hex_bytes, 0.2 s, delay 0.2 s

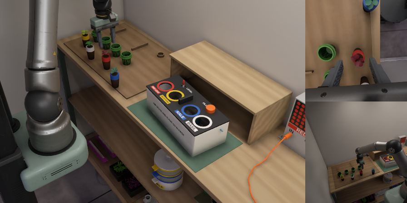R -197 772 1360, 3 100 -5, -80 0 -60, 53. Base. Camera 921, 0 63 78, 100 0 0

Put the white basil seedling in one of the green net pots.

5BE85282E7F77DA800858800800800
